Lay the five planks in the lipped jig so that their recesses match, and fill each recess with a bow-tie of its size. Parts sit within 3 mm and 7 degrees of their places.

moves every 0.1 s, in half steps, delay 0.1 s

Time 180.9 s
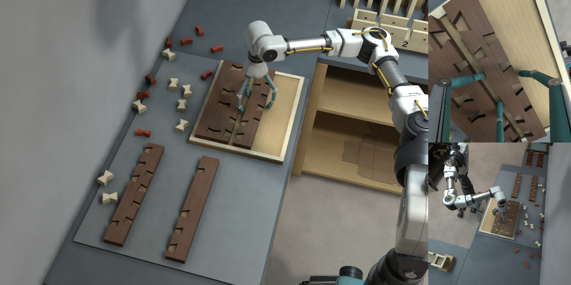C551 R542855584499600495526496403090t500451699i548528700m458525700e635789587

R504488496506500522500i496498500
R508484496509500532500t500502500m503498500
R508482496509500536500t500507500i491495500m509495499
R508484496509500534500t500498500i497498500m499500500
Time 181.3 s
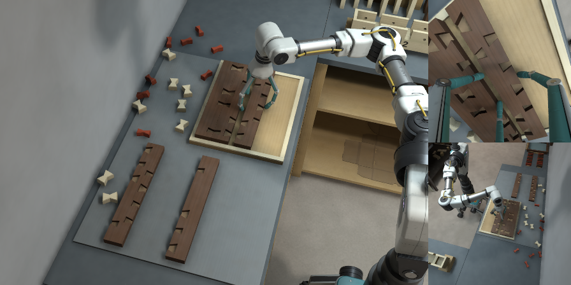C551 R542853584486599499526503403086t500452699i546527700m459524700e643789587

R506486494509498528500t500496500i496498500m496502500
R500490496506498520500i497498500
R492492498
R486494502500500504500
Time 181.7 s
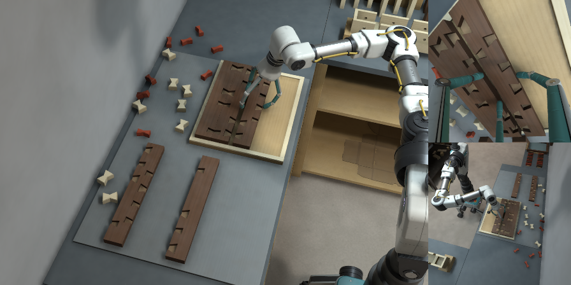C551 R542851584470595503525511404087t500450699i545526700m457525700e654788588

R480496502i496498499
R482496502
Ri495497499
R494496500
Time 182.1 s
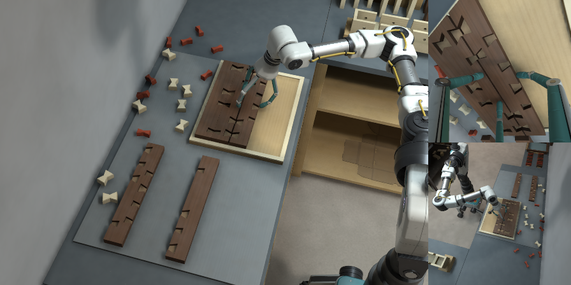C551 R538851585470595503525511404088t500450699i545526699m457525700e653789588

hold
Ri496498500
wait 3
R506496496
R508494496
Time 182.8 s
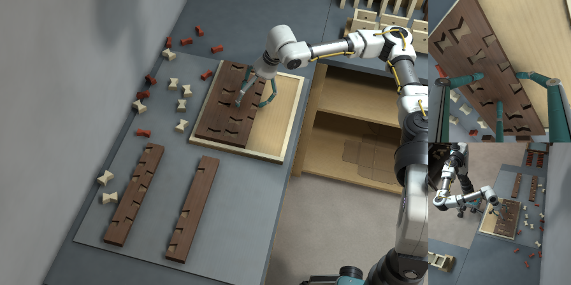C551 R538851585470595503525511404087t500450699i544525699m457525700e652789588

R510482496i496497501
R508466496
R504446496500500496500
R502436498500500490500i499500500
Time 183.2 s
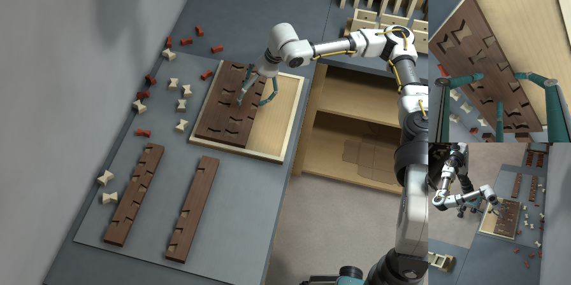C551 R539848585470595503525511404084t500450699i540523700m457525700e653788588

R496442498498500478500i502502500
R494456498497500466500i503502499e412486496
R492474498495500460500
R492484498497500462500i502501500
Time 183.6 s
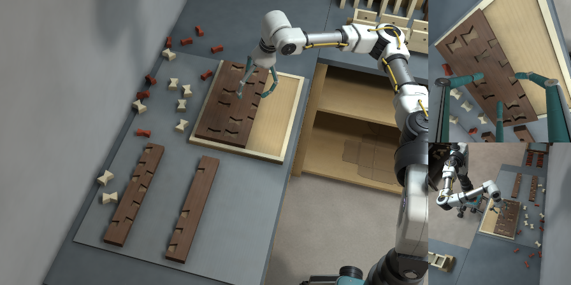C551 R539839585486599501526505404086t500450699i542524699m457525700e640786587

R496492496497500472500
R500496496500500482500
hold
R502496498500500496500
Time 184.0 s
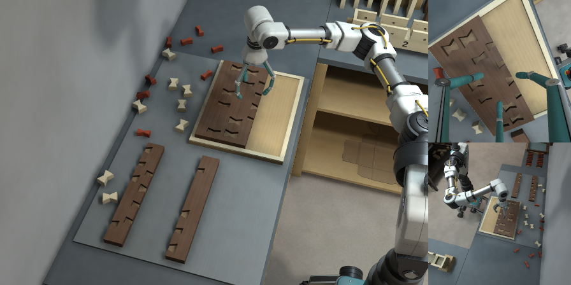C551 R539838585499600500527500404087t500450699i543525700m457525700e631785586

hold
hold
hold
B501499500
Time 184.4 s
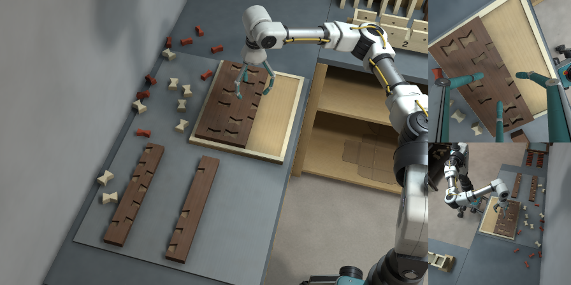C551 R539838585500600500527500404087t500450699i543525700m457525700e630785586

B508496500
B521490500
B536483500
B546478500
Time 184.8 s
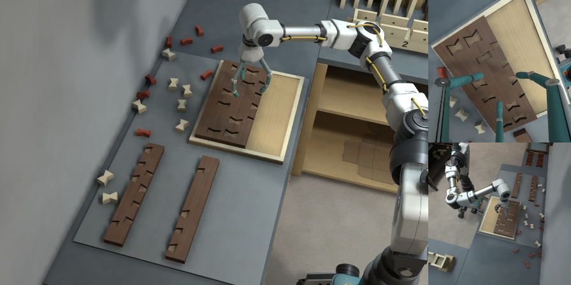C551 R535837588500600500527500404087t500450699i543525700m457525700e627785588

B551475499
B551476499
B545479500
B533485500
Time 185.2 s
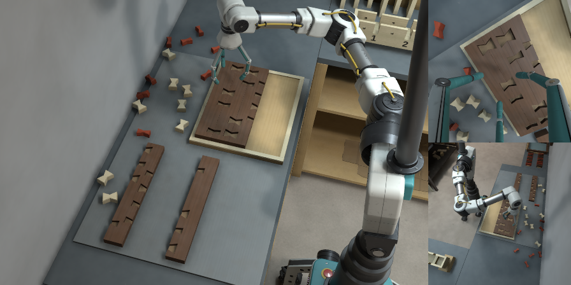C551 R518839605500600499527499404087t500450699i543525700m457525700e611785603

B517493500
hold
hold
hold
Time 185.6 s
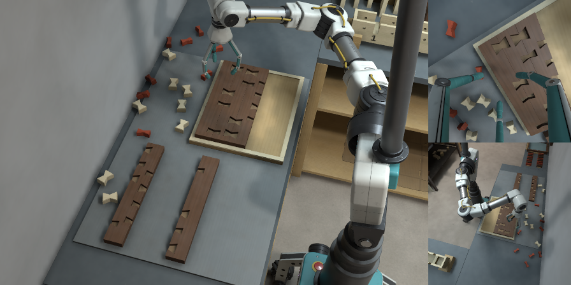C551 R513838609500600500527500404087t500450699i543525700m457525700e603785609

hold
hold
hold
hold
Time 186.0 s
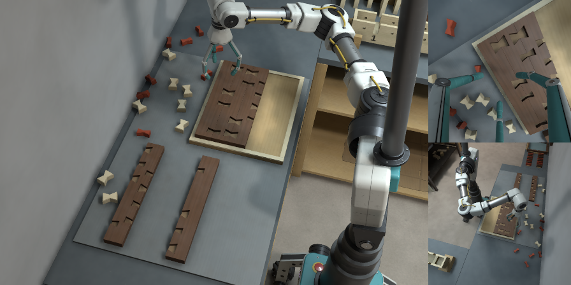C551 R513838608500600500527500404087t500450699i543525700m457525700e603785609

hold
hold
R500498492t500497500i503501500m497502500
R494498484500496500500t500495500i504502500m495503500
R481500460500490500500
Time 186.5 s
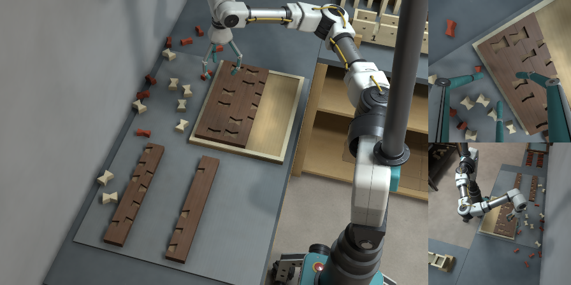C551 R513838608500600500527500404088t500449699i544525700m457525700e603785609

R467502433500484500500
R452504403500476500500
R442506383500472500500
R435506369500468500500e417502472
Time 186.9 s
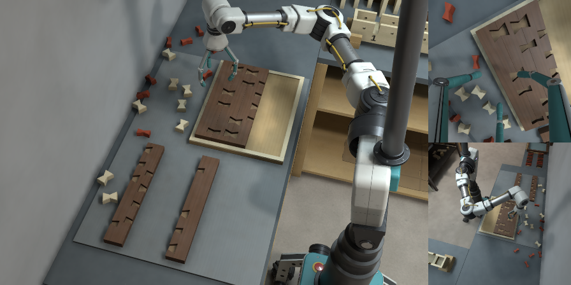C551 R506839596500600500537500407096t500445699i547527700m453527700e594786607

R433506365500466500500e413500466
R431506363500466502500e409500460
R431506363500466502500e407504454
R431510363500466500500e407506448
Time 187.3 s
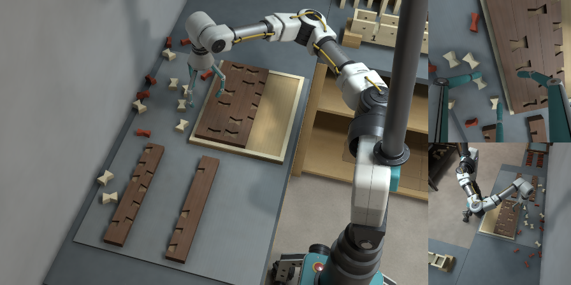C551 R496841576500600500552500415096t500445699i547527700m452527700e582785602

R431508365500466500500e405504440
R431508365500466500500e407504434
R433506365500466502500e409504428
R433508363500466502500e410504420
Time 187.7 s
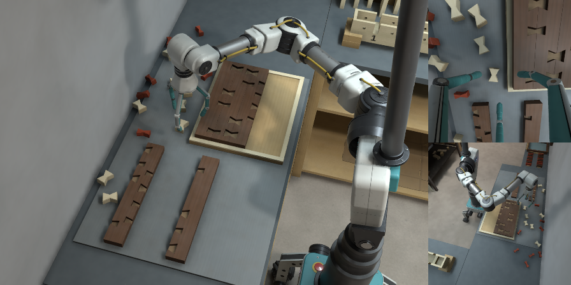C551 R482843550501600500571500429096t500445699i547527700m452527700e561786588

R431508365500466502500
R433508363500466500500
R433508365500466500500
R433508365500468502500
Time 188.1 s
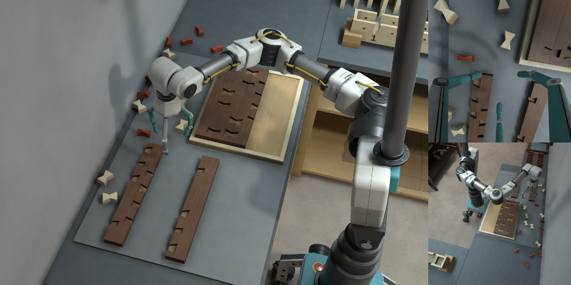C551 R471844530501600500582500443096t500445699i547527700m452527700e549786576

R431506365500468502500e432496383
R435504369500468502500e438492377
R440504377500470502500e446492377
R452508401500476502500e460500395
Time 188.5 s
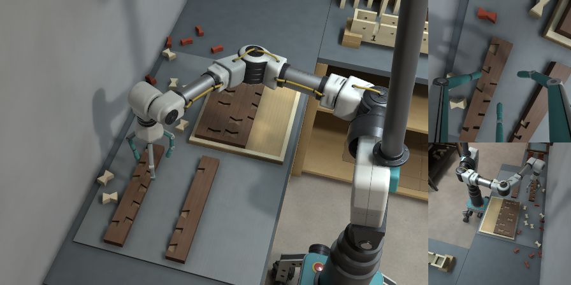C551 R459846507501600500592499460096t500445699i547527700m452527700e536785555

R465512429500482502500e474504420
R481516460
R492518482500494502500
R500516494
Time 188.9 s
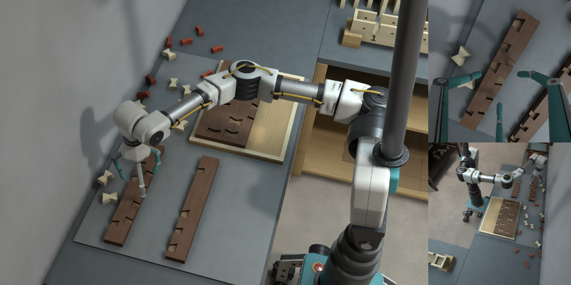C551 R452848493501600501596499472096t500445699i547527700m452527700e530785540

R502510498
R502504498
hold
hold
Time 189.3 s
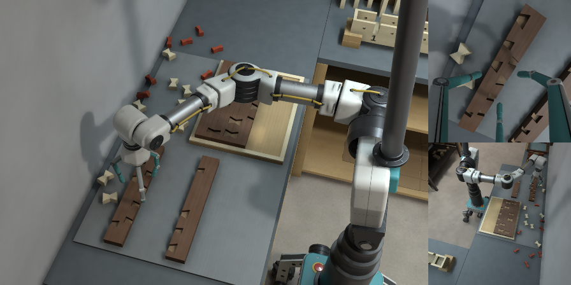C551 R452851492500600500596500473096t500445699i547527700m452527700e530787540

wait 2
R502500498
R502504498
R500516498500502500500
R500528498t500503500i498499500m502499500
R500536498t500505500i496498500m504498500
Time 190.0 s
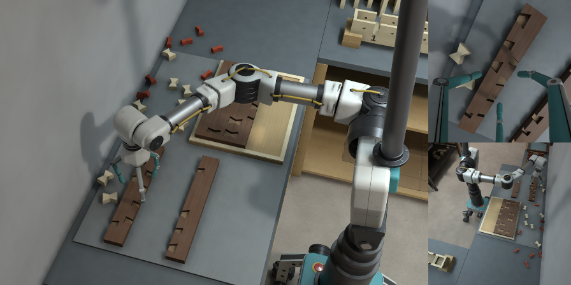C551 R451853492500600500596500473096t500445699i547527700m453527700e530788539

R500538498t500505500i496498500
R502530498t500505500i496498500m504497500
R502520498t500505500i496498500m504497500
Rt500505500i496498500m504497500
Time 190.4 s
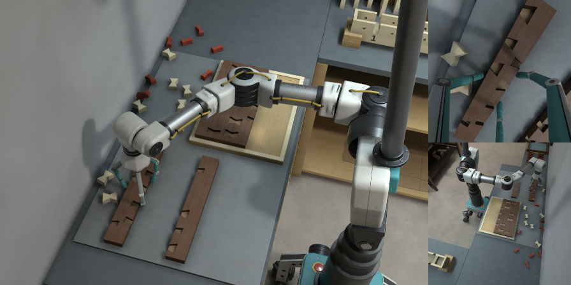C551 R451858492500600500596500472086t500451699i543525700m456525700e530791539

Rt500505500i496498500m504498500
Rt500500501i496497500m504498500
Rt500499500i500499500m504497500
Rm504497500
Rm504497500
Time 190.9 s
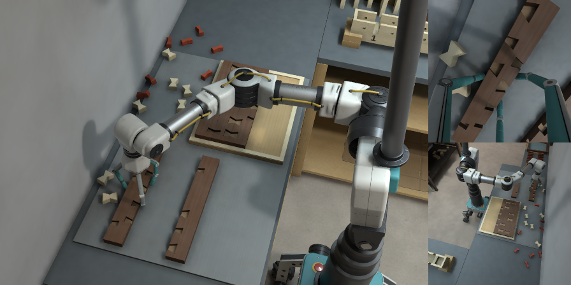C551 R451860492500600500596500472078t500453700i539523700m462523700e530792539

Rm504497500
Rm504497500
Rm504497500
Rm504497500
R502500498m504497500
Rm504497500
R502500498500500500500m504497500
hold
Rm504497500
Ri499500500m501499500
Rt500506499i492496499m507495498
Rt500512499i485492498m514491497
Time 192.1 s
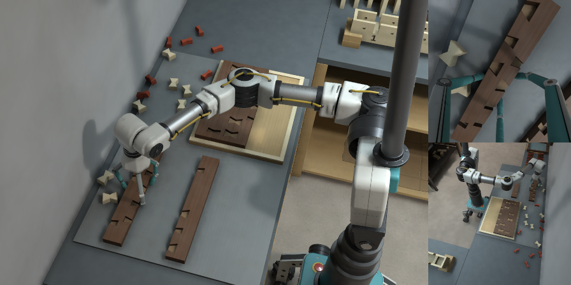C551 R451860492500600500596500472076t500453700i539522700m465521700e530792540

Rt500516498i483490497m518488496
Rt500516498i489490498m513488497
Rt500520497i493489498m510486497
Rt500518497i496488498m507485497
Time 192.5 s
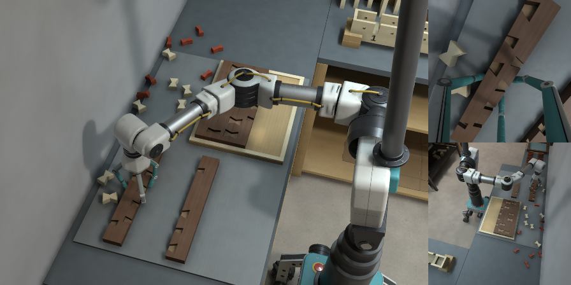C551 R451860492500600500596500472062t500454699i528520699m475520698e530792540

Rt500517498i496487498m506484497
hold
Ri497487499m505483498
hold
Ri498488499m504483498
hold
Ri499488498m503484497
R502500498
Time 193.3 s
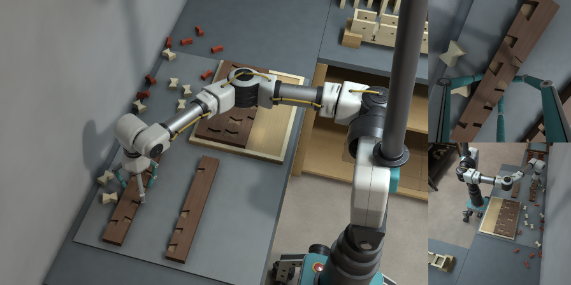C551 R451860492500600500596500472062t500452699i529518699m475518699e530792540

R502498498
R502496498
R502486498
R502472498
R502454498
R502438498
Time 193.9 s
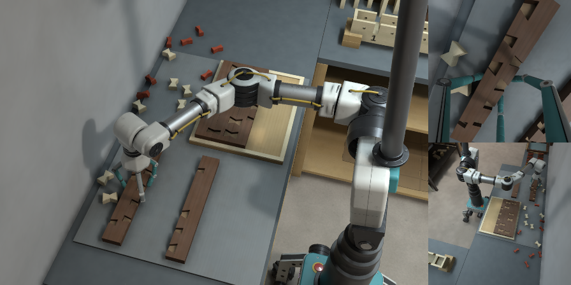C551 R451857492500600500596500472062t500452699i529518699m475517699e530790540

R502434498
R502438498e498466492
R504452498e498472494
R502468498
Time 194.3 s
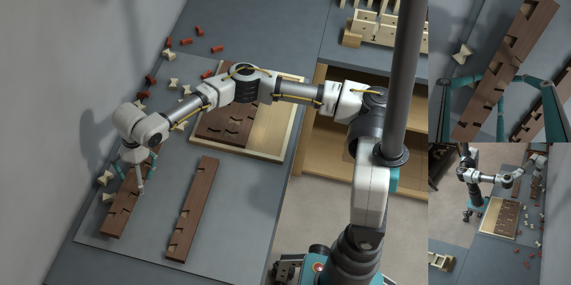C551 R451848492500600500596500472062t500452699i529518699m475517699e530786539

R502482498
hold
hold
hold
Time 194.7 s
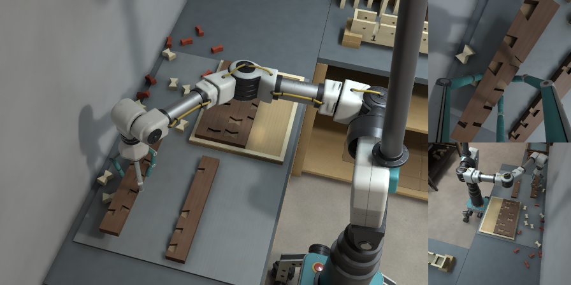C551 R451845492500600500596500472062t500452699i529518699m475517699e530783539

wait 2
B496498500
B486494500
R504496498500500502500 B472487500
R508492500 B459481500
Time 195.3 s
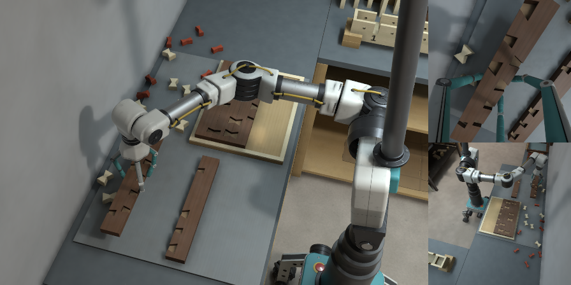C551 R454846492501600500596499472062t500452699i529517699m475517699e536783540

B451477500
Rt500520497i500489499m503485498 B448476500
B451478500
B460482500
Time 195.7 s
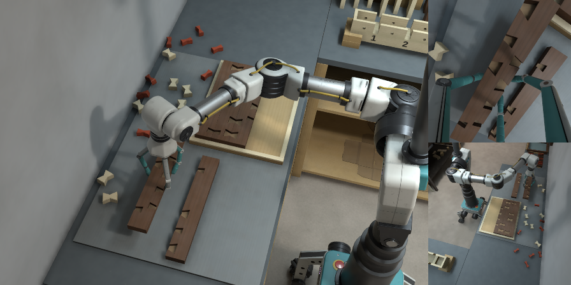C551 R474845496500600500596500472062t500452699i529518699m475517699e553784544

B473489500
B488496500
hold
hold
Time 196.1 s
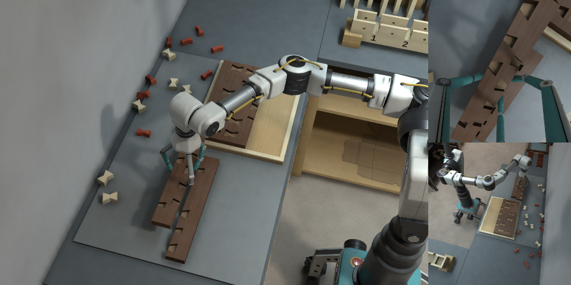C551 R488845498500600500596500472062t500452699i529517699m475517699e566784545

hold
hold
hold
hold
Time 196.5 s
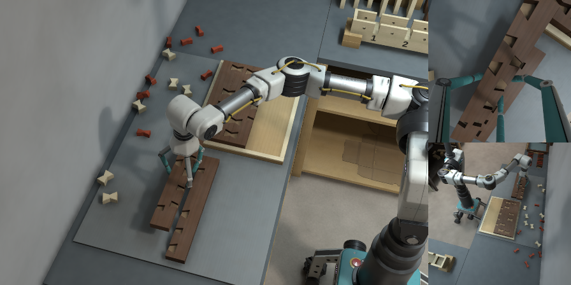C551 R487845497500600500596500472062t500452699i529517699m475517699e566784545

hold
hold
hold
R504496500500502500500
R508496506500508500500
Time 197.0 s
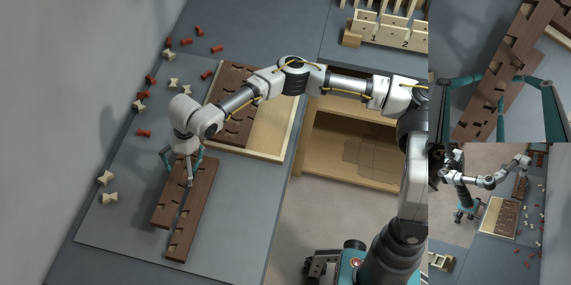C551 R487845498500600500596500472062t500452699i529517699m475517699e566784545

R518496518500522500500
R531496531500538502500
R545496547500554502500
R553496557500566500500
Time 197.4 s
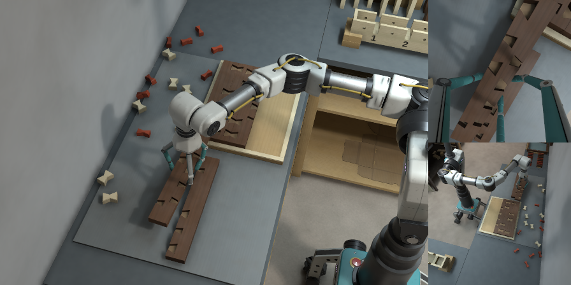C551 R489845500500600500593500462062t500452699i529517699m475517699e567784549

R559496563498574500500
R561496565498578500500e540508583
R561496567498580500500e544506583
R561494567500580498500e546504577
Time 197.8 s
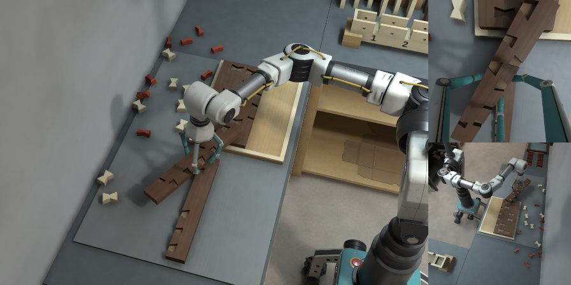C551 R500845512499600499565500424062t500452699i529517699m475517699e576787569

R561496567498580498500e549508575
R561496567498578498500e551508571
R561494567498578500500e553506569
R563496565500578500500e557506567
